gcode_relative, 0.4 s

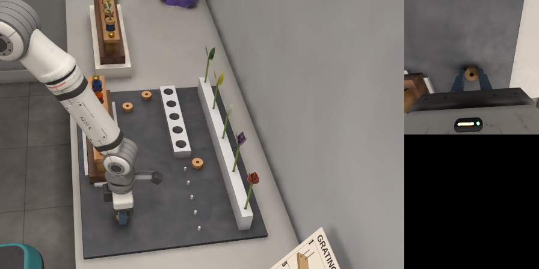R 540 -180 33, 0 0 -100, 0 -100 0, 30. Base. Camera 481 -999 1154, 21 68 -70, 98 -20 9

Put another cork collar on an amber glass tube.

G91 G1 X0.3 Y-0.1 Z9.6 A0.0 B0.0 C0.0 S0.0
